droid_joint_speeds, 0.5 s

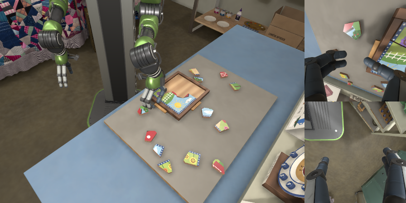R joints -8 -30 110 1 -106 1, 237 -196 794, 24 4 -97, 96 12 24, 126, tips 0 -75 146, 12 74 147, -12 74 147. L joints -1 -5 103 -26 -110 -37, 455 265 875, 36 4 -93, -75 60 -27, 36, tips 0 27 130, 12 -26 131, -12 -26 131. Torso joints 726. Base. Camera 969 247 1496, -65 1 -76, -4 100 5

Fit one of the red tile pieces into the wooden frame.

[0.00, 0.00, 0.00, 0.00, 0.00, 0.00, 0.00, 0.000, 0.000, 0.000, 0.000, 0.000, 0.000, 0.000, 0.000, 0.000, 0.28, 0.33, -0.35, 1.16, -0.07, 1.59, 0.71, 0.000, 0.000, 0.000, 0.000, 0.000, 0.000, 0.000, 0.000, 0.000, 0.000, 0.000, 0.000, 0.000]
